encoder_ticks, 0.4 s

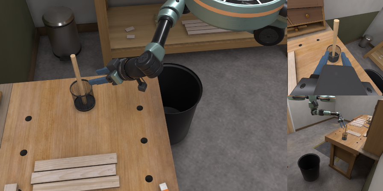R joints -19 104 -97 94 -130 91 -79, 439 459 1084, 79 20 -59, 24 -97 0, 40. Torso joints 573. Camera -119 895 1858, 39 -48 -79, -78 -62 -1
1836,3226,945,3118,565,3084,1145,40,573

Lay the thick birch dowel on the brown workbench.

1834,3224,935,3104,550,3062,1131,40,573
